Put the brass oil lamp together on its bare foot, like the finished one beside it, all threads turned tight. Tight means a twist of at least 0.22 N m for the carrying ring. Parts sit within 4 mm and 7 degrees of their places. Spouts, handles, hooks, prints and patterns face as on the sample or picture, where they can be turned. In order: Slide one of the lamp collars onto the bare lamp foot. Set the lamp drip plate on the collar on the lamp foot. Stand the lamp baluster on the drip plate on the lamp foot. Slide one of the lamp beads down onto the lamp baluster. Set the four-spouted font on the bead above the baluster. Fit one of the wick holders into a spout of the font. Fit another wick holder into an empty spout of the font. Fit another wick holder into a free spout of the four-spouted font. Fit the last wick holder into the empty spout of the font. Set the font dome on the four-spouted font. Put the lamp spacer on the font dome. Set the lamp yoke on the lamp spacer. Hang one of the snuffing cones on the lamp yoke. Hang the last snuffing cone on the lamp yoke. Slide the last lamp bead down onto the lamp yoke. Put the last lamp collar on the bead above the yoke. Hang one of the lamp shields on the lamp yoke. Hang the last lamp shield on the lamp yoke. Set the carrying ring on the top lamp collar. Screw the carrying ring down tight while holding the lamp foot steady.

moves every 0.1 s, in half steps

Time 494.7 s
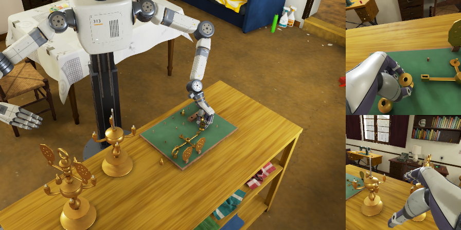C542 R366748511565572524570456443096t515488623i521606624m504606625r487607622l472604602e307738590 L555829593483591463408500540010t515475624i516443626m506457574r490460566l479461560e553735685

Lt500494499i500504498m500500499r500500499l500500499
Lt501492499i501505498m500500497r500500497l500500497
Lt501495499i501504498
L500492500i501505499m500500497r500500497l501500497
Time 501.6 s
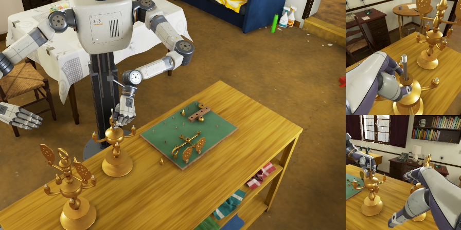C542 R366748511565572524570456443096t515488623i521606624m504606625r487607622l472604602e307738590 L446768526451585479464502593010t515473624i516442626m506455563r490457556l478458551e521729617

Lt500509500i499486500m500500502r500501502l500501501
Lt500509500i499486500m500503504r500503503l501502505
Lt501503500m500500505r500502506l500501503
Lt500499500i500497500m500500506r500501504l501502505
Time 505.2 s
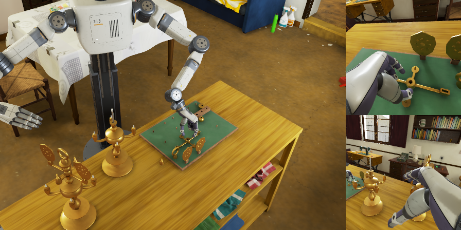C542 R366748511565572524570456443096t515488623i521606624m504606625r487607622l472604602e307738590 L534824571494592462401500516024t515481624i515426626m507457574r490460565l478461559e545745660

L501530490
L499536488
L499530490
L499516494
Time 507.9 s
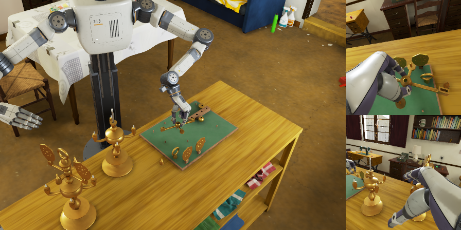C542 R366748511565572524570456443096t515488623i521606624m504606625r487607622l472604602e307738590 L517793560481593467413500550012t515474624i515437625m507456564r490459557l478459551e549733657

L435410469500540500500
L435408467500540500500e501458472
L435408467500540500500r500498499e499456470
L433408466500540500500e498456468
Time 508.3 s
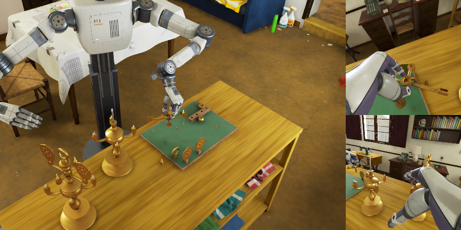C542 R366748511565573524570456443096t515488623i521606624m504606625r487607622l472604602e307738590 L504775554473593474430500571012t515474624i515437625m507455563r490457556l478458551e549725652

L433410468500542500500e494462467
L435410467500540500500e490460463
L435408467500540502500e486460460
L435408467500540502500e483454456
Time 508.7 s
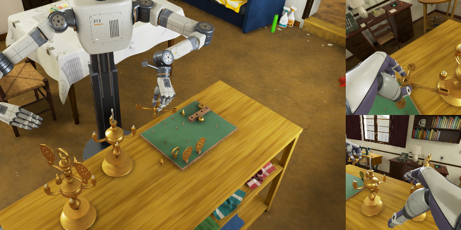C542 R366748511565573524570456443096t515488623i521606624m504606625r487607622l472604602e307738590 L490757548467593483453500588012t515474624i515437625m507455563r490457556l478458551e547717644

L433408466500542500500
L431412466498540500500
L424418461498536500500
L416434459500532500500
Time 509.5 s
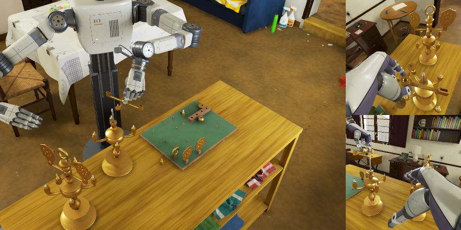C542 R366748511565573524570456443096t515488623i521606624m504606625r487607622l472604602e307737590 L456737531462593495487500599012t515474624i515437625m507455563r490457556l478458551e529706620

L419510465500500500500
L443506474
L472500485
hold
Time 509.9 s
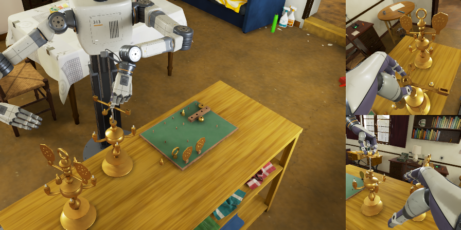C542 R366748511565572524570456443096t515488623i521606624m504606625r487607622l472604602e307738590 L446738526463593495487500599012t515474624i515437625m507455563r490457556l478458551e519706612

hold
L502498502
hold
L498502500
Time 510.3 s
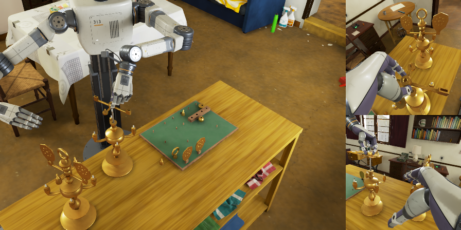C542 R366748511565572524570456443096t515488623i521606624m504606625r487607622l472604602e307738590 L446738526463593495487500599012t515474624i515437625m507455563r490457556l478458551e519706612

L498508500500502500500
L500514502
L502516502
L502516500
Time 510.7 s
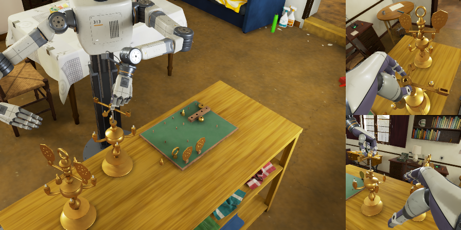C542 R366748511565572524570456443096t515488623i521606624m504606625r487607622l472604602e307738590 L446741527462593496487500599012t515474624i515437625m507455563r490457556l478458551e520707612

L500520500
L500534500
L500554500
L500568500
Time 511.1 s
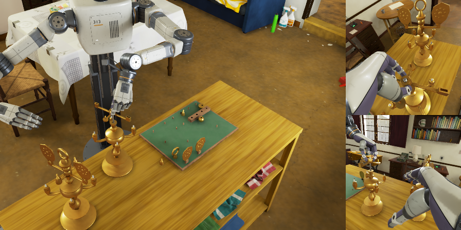C542 R366748511565572524570456443096t515488623i521606624m504606625r487607622l472604602e307738590 L446749526463593496488500599012t515474624i515437625m507455563r490457556l478458551e520711612

L500568500e502528504
L500556502e502522504
L502536502
L500518502
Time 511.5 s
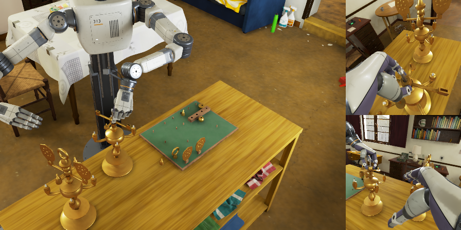C542 R366748511565572524570456443096t515488623i521606624m504606625r487607622l472604602e307738590 L446759527462593496487500599012t515474624i515437625m507455563r490457556l478458551e520716613

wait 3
Lt501493499i501506499
Lt500499500i500501500
L500498500t500502500i500498500
Lt500504500i500496500
Lt500507500i500492500m500500502r500501502l500501502
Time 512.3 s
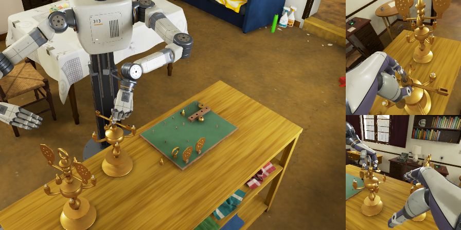C542 R366748511565572524570456443096t515488623i521606624m504606625r487607622l472604602e307738590 L446759527462593495487500599016t515476624i515434626m507455563r490457556l478458551e520717613

Lt500505500m500501506r500504503l500501504
Lt500501500m500502507r500501505l500501503
Lm499501507r500501503l501502503
L504490500m499500505r500499505l501502503
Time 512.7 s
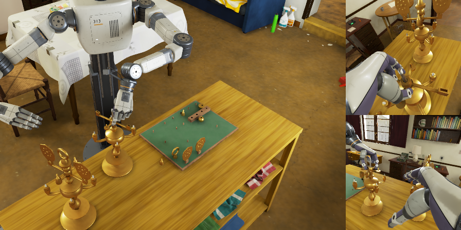C542 R366748511565572524570456443096t515488623i521606624m504606625r487607622l472604602e307738590 L446759527463593495487500599022t515480624i515427626m507457571r490459560l478460555e520717613

L510470501l501501503
L524450505500500498500r500499503
L541442513500502496500r500500502l500500502
L560466523501504492500
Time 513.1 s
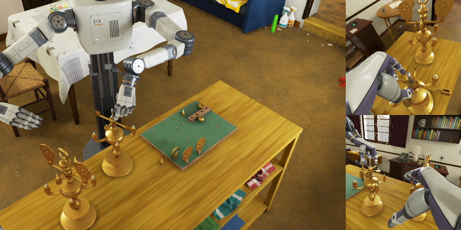C542 R366748511565572524570456443096t515488623i521606624m504606625r487607622l472604602e307738590 L450751527464593496488500599022t515479624i515427626m506457573r490459564l479461558e523713615

L571516532502506486500m500500501r500501501
L576558537502506482500r500501501e548508541
L576574537502506482500
L575572534500506482500
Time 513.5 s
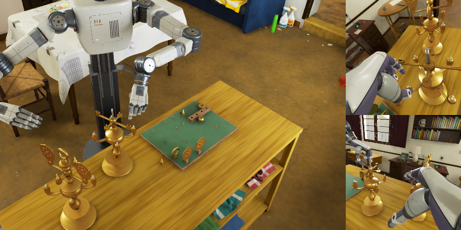C542 R366748511565572524570456443096t515488623i521606624m504606625r487607622l472604602e307738590 L463757534472596497491500600022t515479624i515427626m506457574r490460566l478462559e532713622

L573574534500508482500
L573578530500508482500
L570582522502506484500
L565590511502506484500e513524524
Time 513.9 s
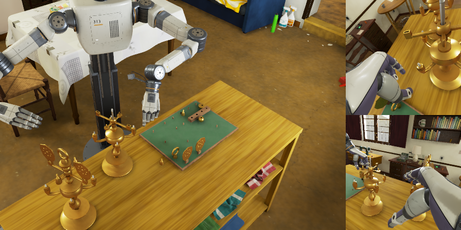C542 R366748511565572524570456443096t515488623i521606624m504606625r487607622l472604602e307738590 L480774540485599499497501600022t515479624i515427626m506457574r490460566l478462559e538719631

L561594499502506486500e504528515
L554596488499504488500e496530504
L547600479501502490500
L540600470499502490500
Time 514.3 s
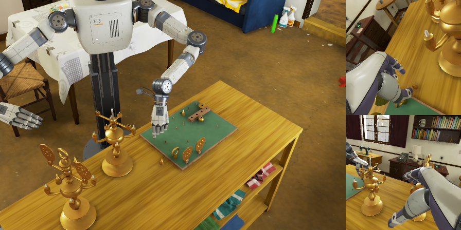C542 R366748511565572524570456443096t515488623i521606624m504606625r487607622l472604602e307738590 L491793539494600500500500600022t515479624i515427626m506457574r490460566l478462559e538725632

L536600464499504492500
L532598467499504492500
L527598471e459542473
L518586480500500496500
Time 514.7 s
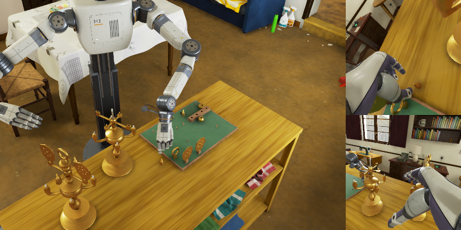C542 R366748511565573524570456443096t515488623i521606624m504606625r487607622l472604602e307738590 L498813533499600500502500600022t515479624i515427626m506457574r490460566l478462559e531734627

L509564489
L502538496498500498500
hold
hold
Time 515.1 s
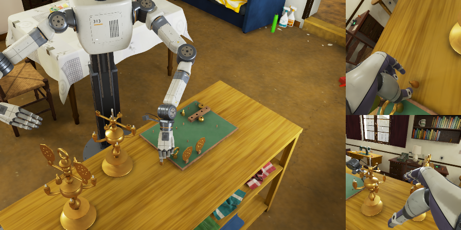C542 R366748511565573524570456443096t515488623i521606624m504606625r487607622l472604602e307738590 L500823531500600500502500600022t515479624i515427626m506457574r490460566l478462559e527739626

hold
hold
L498518500t500499500i500502500
L498534500t501495499i501507499m500499499r500500499l501499500
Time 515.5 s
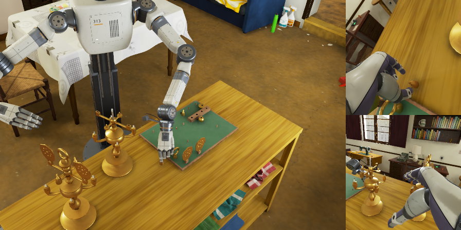C542 R366748511565572524570456443096t515488623i521606624m504606625r487607622l472604602e307738590 L499824531500600500502500600021t515479624i515428626m506457574r490460566l478461559e526739626

L498544500t500499500i500502500m500499500r500500501
L500540498t500495499i500505499r500500499
L498536500t500500501i499499500m500500501r500500501
L498530500
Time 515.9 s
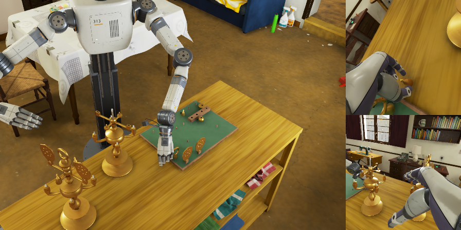C542 R366748511565572524570456443096t515488623i521606624m504606625r487607622l472604602e307738590 L499832531500600500502500600017t515475624i515431625m506456574r490460566l479461559e522744625

L500516500
Lt500501500
hold
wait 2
L500500500t500494500i500505500
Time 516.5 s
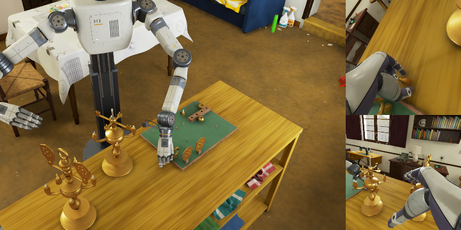C542 R366748511565572524570456443096t515488623i521606624m504606625r487607622l472604602e307738590 L499834531500600500502500600018t515477625i515430625m506456574r490460567l479461559e521745624

hold
Lt500494500i500505500
Lt500495500i500505500
Lt500495500i500505500
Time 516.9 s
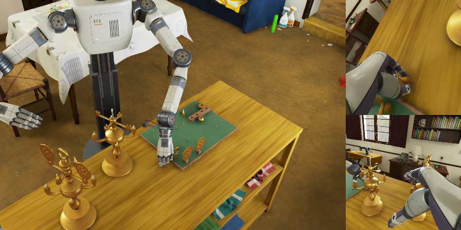C542 R366748511565572524570456443096t515488623i521606624m504606625r487607622l472604602e307738590 L499834531500600500502500600008t515469625i515436626m506456574r490460567l479461559e521745624

Lt500495500i501506500
Lt500497499i500504499r500500499
Lt501493497i501507497m500500497r500500497l500500498
L500492500t501492497
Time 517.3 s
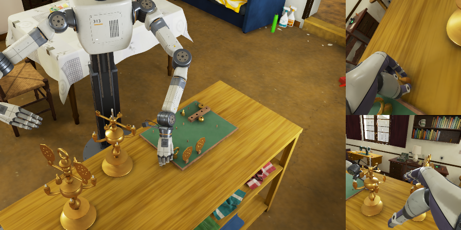C542 R366748511565572524570456443096t515488623i521606624m504606625r487607622l472604602e307738590 L499834531500600500502500600006t515469624i515438625m506456573r490460565l479461558e521745624

L500474500t500490498i501508498m500500497r500500497l500500497
L500446498m500500497r500500497e526468503
L496422500m500500497r500500497l500500498e534454504
L490402497t501492498m500500497r500500497l500499498e536446502
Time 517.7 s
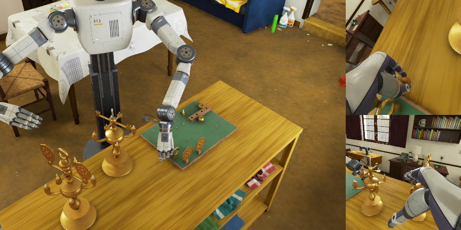C542 R366748511565572524570456443096t515488623i521606624m504606625r487607622l472604602e307738590 L499824531500600500502500600006t514468625i515438626m506456570r490460561l479460556e525740625

L478392496e530446499
L469388493502498500500m500500497r500499498l500499498e521446494
L463388490e511444489
L461388490500498500500
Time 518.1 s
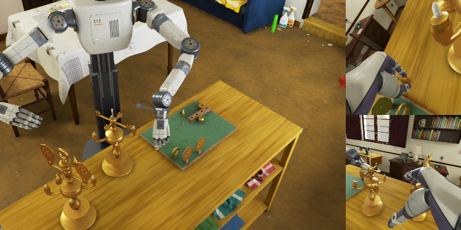C542 R366748511565572524570456443096t515488623i521606624m504606625r487607622l472604602e307738590 L493800529500600500501500600006t515468625i515438626m506456566r490459559l478459553e530729625

L461388490500498500500m500500498r499499499l500500499
L459390491500496500500
L457390489e490448479
L453392489e485442474
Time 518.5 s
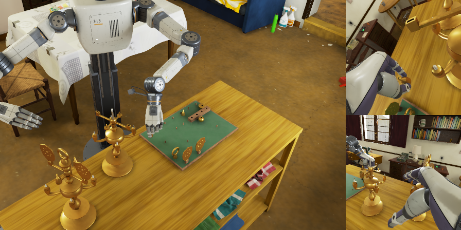C542 R366748511565572524570456443096t515488623i521606624m504606625r487607622l472604602e307738590 L484778527500600499499501600006t515468625i515438626m506456564r490458558l478459552e530719622

L449394486502498500500e479442474
L443400486502496500500e471448471
L441404485500496500500e465450468
L443416486500496500500
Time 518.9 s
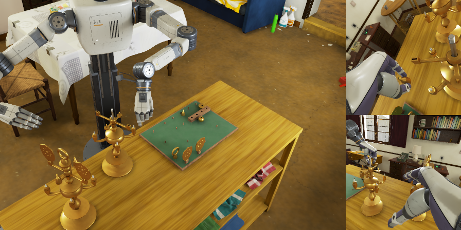C542 R366748511565572524570456443096t515488623i521606624m504606625r487607622l472604602e307738590 L473758525500600500496500600006t515468625i515438626m506456564r490458558l478459552e525708616

L447428486
L445440488500496500500
L435436483500496500500
L418442479500494500500
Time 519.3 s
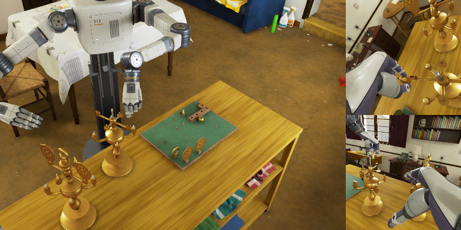C542 R366748511565573524570456443096t515488623i521606624m504606625r487607622l472604602e307738590 L461745521500600500494500600006t515468625i515438626m506456564r490458558l478459552e516701610

L402460475500494500500e414472458
L398494475500494500500e412488462
L406530476500494500500t502492498r500499499e415510466
L432552482e438526477
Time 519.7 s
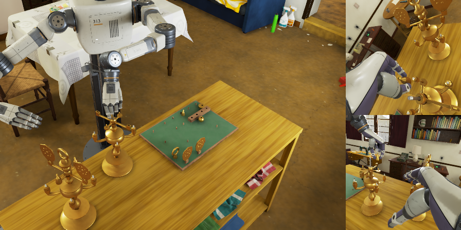C542 R365748511565572524570456443096t515488623i521606624m504606625r487607622l472604602e307738590 L442745517500600501490499599006t515468625i515438626m506456564r490458558l478459552e499699603

L463554492e467526488
L490538497
hold
hold
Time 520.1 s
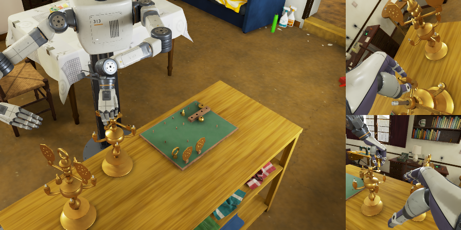C542 R366748511565573524570456443096t515488623i521606624m504606625r487607622l472604602e307738590 L439752516500600500489500599006t516468625i515438626m506456564r490458557l478459552e495703601

hold
hold
L500506502
L500512504
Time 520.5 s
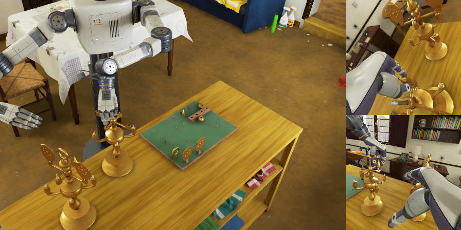C542 R366748511565572524570456443096t515488623i521606624m504606625r487607622l472604602e307738590 L439752516500600500490500599006t516468625i515438626m506456564r490458557l478459552e495703601

L500516504
L500516502498498500500
L500518500
L500520500500500500500
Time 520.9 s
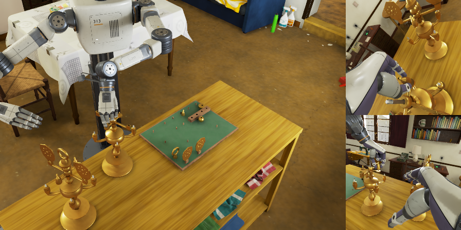C542 R366748511565572524570456443096t515488623i521606624m504606625r487607622l472604602e307738590 L439756517500600499489501599006t516468625i515438626m506456564r490458557l478459552e495705601

L500520500
L500518500
L500510500
L500504500
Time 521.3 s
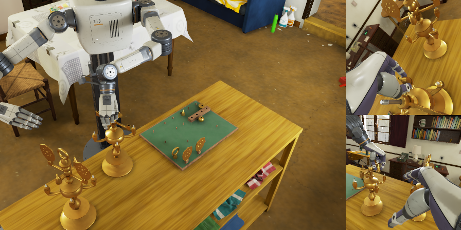C542 R366748511565572524570456443096t515488623i521606624m504606625r487607622l472604602e307738590 L439759517500600500489500599006t516468625i515438626m506456564r490458557l478459552e495707601

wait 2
L500500500t500496499i501504499
L500498500t500499500i500501500
Lt500502500i500498500
Lt500504500i499496500
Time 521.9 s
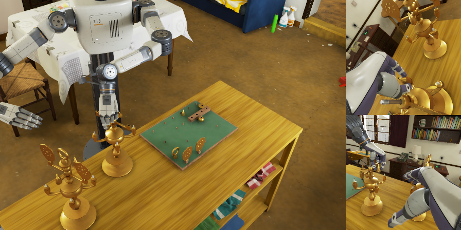C542 R366748511565572524570456443096t515488623i521606624m504606625r487607622l472604602e307738590 L439758517500600500489500599008t515469625i515437626m506456564r490458557l478459552e495707601

Lt500508499i500492499m500500502r500500502l500500502
Li500495500r500500503l500500503
Lt500503500i500498500m500501507r500500504l500501503
Lm500501507r500502506l500500503
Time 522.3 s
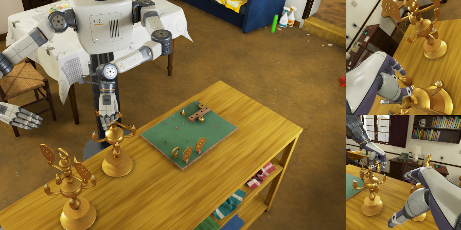C542 R366748511565572524570456443096t515488623i521606624m504606625r487607622l472604602e307738590 L439758517500600500489500599018t515476624i515430626m506456568r490458560l478460555e495707601

L500488500m500500506r500502504
L500464500m500500502r500501503l501500502
L504436504m500499502r500500502e508462505
L513412513e517450508
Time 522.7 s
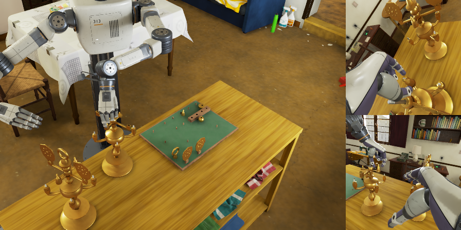C542 R366748511565572524570456443096t515488623i521606624m504606625r487607622l472604602e307738590 L439752517500600500489500599017t515476625i515431626m507457573r490460565l478460558e496703601

L529410533l500501501e540448517
L550426558e571458530
L568450578e592470542
L575458585l501500501e597478551
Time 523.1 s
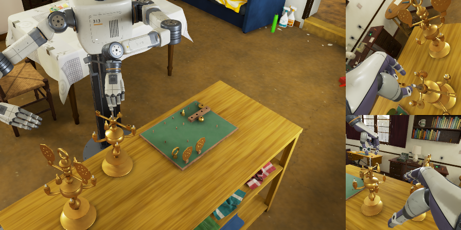C542 R366748511565572524570456443096t515488623i521606624m504606625r487607622l472604602e307738590 L448737527500600499489501599017t515476625i515431626m507456574r490460566l478461559e508695607

L575472587e594484557
L575490587e592494562
L575516587e587508566
L573536585
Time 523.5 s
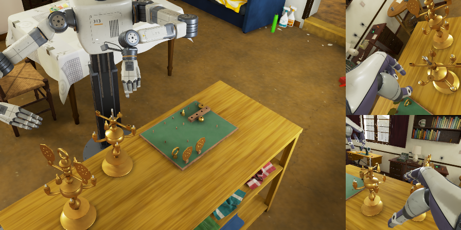C542 R366748511565572524570456443096t515488623i521606624m504606625r487607622l472604602e307738590 L462734544500600499489501599017t515476625i515431626m507456574r490460566l479461559e527693619

L572554580
L566566576
L563574571
L561576571e554534574
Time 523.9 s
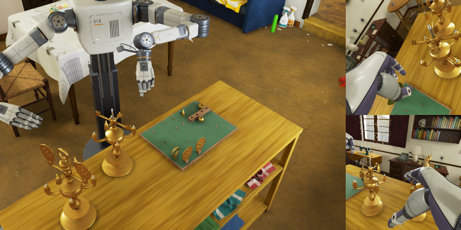C542 R366748511565572524570456443096t515488623i521606624m504606625r487607622l472604602e307738590 L476746559500600499489501599017t515476625i515431626m507456574r490460566l479461559e541701634

L559576569
L559576569
L559576569
L561574569
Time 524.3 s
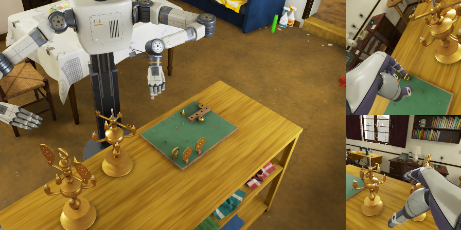C542 R366748511565572524570456443096t515488623i521606624m504606625r487607622l472604602e307738590 L488761573500600499489501599017t515476625i515431626m507456574r490460566l479461559e551708650

L561576569
L559574569e525522597
L559576571
L561574569
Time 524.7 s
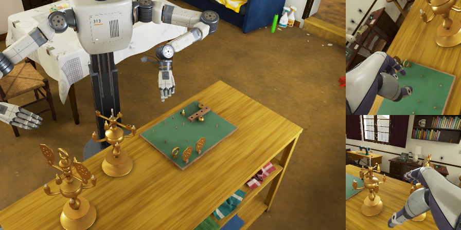C542 R366748511565572524570456443096t515488623i521606624m504606625r487607622l472604602e307738590 L500776587500600499489501599017t515476625i515431626m507456574r490460566l479461559e556713670

L561576569
L561574567
L559576569
L559574569
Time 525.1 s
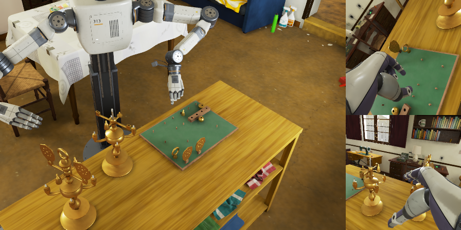C542 R366748511565572524570456443096t515488623i521606624m504606625r487607622l472604602e307738590 L510790599500600500489500599017t515476625i515431626m507456574r490460566l479461559e557716689

L559576569
L561574567
L557576565
L550580558
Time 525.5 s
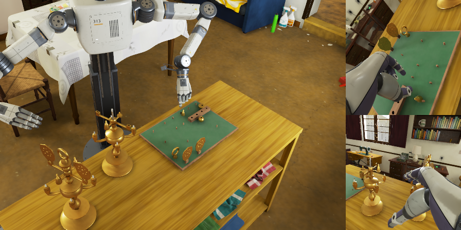C542 R366748511565572524570456443096t515488623i521606624m504606625r487607622l472604602e307738590 L523806615500600500489500599017t515476625i515431626m507456574r490460566l479461559e555715702

L536576542
L520562522
L507540507
L500518500
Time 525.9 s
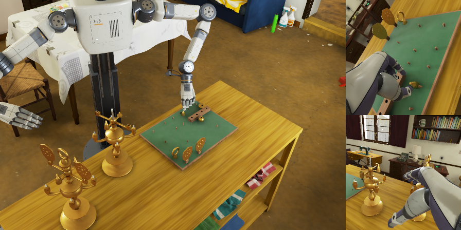C542 R366748511565572524570456443096t515488623i521606624m504606625r487607622l472604602e307738590 L528819621500600500489500599017t515476625i515431626m507456574r490460566l479461559e555717702

hold
hold
L500500500
L500504500
